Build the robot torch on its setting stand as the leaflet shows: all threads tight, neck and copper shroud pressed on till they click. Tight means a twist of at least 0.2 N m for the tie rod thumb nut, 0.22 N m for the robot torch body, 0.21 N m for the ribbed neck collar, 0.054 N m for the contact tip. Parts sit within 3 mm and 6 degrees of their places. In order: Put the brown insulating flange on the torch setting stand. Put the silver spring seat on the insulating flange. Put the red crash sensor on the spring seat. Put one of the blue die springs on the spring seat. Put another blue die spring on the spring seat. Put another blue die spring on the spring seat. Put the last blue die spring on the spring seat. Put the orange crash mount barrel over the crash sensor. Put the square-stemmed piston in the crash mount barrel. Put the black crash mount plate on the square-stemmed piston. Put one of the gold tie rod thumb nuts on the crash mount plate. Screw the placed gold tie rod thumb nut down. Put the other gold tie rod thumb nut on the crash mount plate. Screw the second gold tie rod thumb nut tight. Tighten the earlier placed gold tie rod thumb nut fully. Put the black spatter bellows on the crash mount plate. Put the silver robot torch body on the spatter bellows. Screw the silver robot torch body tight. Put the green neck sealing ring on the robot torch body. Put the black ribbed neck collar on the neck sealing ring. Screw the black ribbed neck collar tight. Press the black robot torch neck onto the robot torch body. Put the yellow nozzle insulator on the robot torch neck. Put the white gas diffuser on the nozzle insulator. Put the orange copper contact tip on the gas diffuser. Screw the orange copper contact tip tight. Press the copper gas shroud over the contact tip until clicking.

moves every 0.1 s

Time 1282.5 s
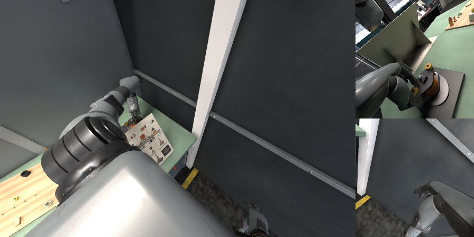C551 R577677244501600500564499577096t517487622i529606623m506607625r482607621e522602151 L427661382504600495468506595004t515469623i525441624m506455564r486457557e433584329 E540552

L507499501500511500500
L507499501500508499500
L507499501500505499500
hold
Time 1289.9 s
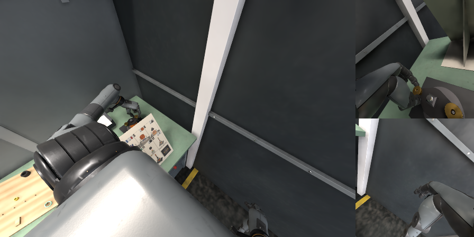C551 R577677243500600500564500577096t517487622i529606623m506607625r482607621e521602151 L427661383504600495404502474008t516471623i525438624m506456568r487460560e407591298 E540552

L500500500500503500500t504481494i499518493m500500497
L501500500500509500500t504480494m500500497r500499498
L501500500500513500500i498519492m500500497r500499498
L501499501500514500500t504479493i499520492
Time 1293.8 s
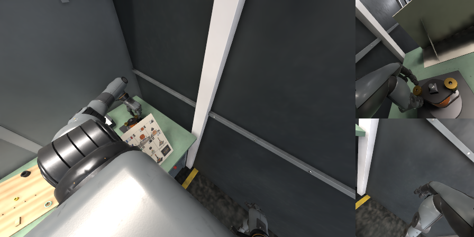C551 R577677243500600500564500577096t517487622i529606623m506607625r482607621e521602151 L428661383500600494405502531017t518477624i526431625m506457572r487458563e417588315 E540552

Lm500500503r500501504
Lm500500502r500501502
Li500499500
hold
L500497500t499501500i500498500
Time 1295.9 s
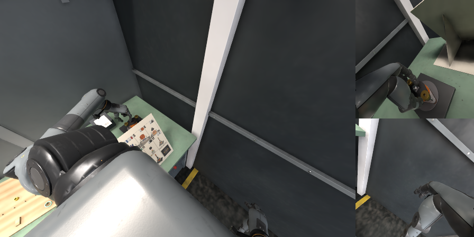C551 R577677243500600500564500577096t517487622i529606623m506607625r482607621e521603151 L414653369500600499409500459019t517478624i526429625m506456575r487460566e397588276 E540552

L496507495501494500500
L499508499
hold
hold
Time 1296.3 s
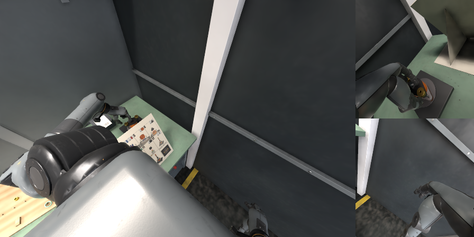C551 R577677243500600500564500577096t517487622i529606623m506607625r482607621e521602151 L413656367500600500411500454019t517478624i526429625m506456575r487460566e397589273 E540552

hold
hold
hold
L501505499t500499500
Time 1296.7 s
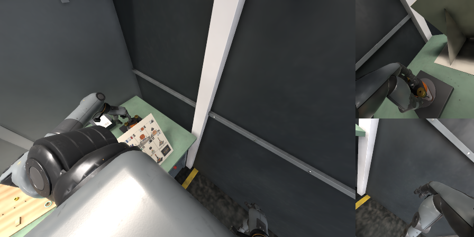C551 R577677243500600500564500577096t517487622i529606623m506607625r482607621e521602151 L413656367500600500411500454019t517478624i526429625m506456575r487460566e397589274 E540552

L501511499t500495499i500504499
L501511499t500499500i500501500
L500507500t500495499i500504499m500500499
Lt500502501i500499501m500500501
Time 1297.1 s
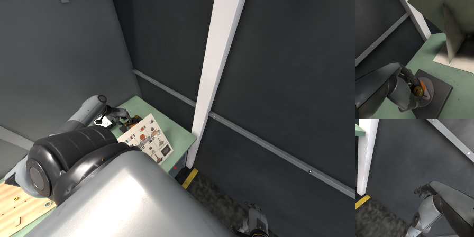C551 R577677243500600500564500577096t517487622i529606623m506607625r482607621e521602151 L413660367500600500411500454015t517475623i525431624m506456575r487460566e398590274 E540552

L500501499t500502500
hold
Lt500501500
Lm500500499
hold
L500501500
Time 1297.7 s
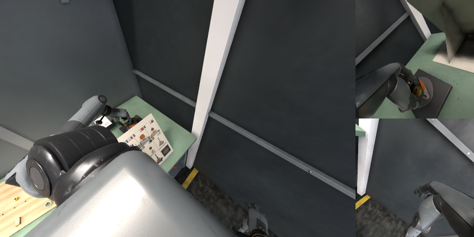C551 R577677243500600500564500577096t517487622i529606623m506607625r482607621e521602151 L413660367500600500411500454017t517477624i526430625m506456575r487460566e399590274 E540552

hold
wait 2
Lt500495500i499506500
hold
Lt500495500i499507500
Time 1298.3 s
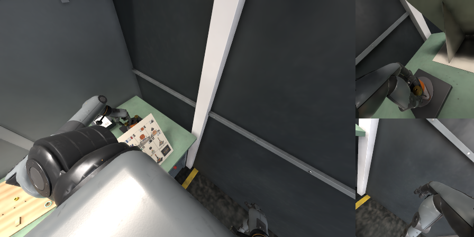C551 R577677243500600500564500577096t517487622i529606623m506607625r482607621e521602151 L413660367500600500411500454012t517474624i525434625m506456575r487460566e399590274 E540552

Lt500496500i500502499
Lt500496499i499507498
L500500500t502485496i499517494m500500498r500500498
Lt503475491i498527489m500500497r500500497
Lt504471489i498530486m500500497r500500497
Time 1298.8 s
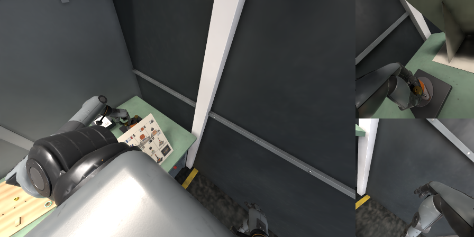C551 R577677243500600500564500577096t517487622i529606623m506607625r482607621e521602151 L414660367500600500411500454007t516471623i525438625m506456572r487460564e399591274 E540552

Lt504470488i497530485m500500497r500500497
Lt506468486i498532483m500500497r500500497
Lm500500497r500500497
Lm500500497r500500497
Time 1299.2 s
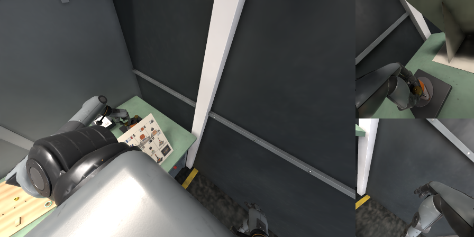C551 R577677243500600500564500577096t517487622i529606623m506607625r482607621e521602151 L414661367500600500411500454005t513469622i525438625m506456569r487460560e399591274 E540552

Lt509473489i498529485m500500497
L500499501500503500500t509470487i497532483m500500497r500499498
L500499501500508500500m500500497r500499498
L500499501500512500500t509470487
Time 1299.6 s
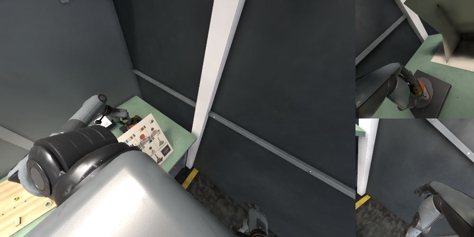C551 R577677243500600500564500577096t517487622i529606623m506607625r482607621e521602151 L414660367500600500408500462006t514469623i525438625m506456565r487459558e399590275 E540552

L500499501500514501500t509470487m500499498r500499499
L500499500500514501500
L500499500500514500500
L501499500499514500500
